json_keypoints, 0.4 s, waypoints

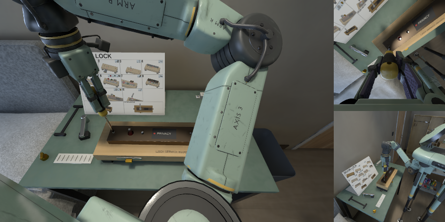R 405 312 281, 0 0 -100, -30 -95 0, 31. Base. Head 22 48. Camera 229 29 534, 62 25 -74, 37 -93 0
{"arm": {"points": [404.5, 311.4, 401.2, 412.3, 336.1, 281.3, 396.9, 287.8, 281.1]}, "base": [0.0, 0.0, 0.000], "head": [0.383, 0.839]}

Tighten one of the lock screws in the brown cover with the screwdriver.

{"arm": {"points": [404.0, 312.8, 405.2, 407.1, 321.8, 285.2, 401.9, 302.5, 285.3]}, "base": [-0.1, -0.1, 0.000], "head": [0.380, 0.838]}
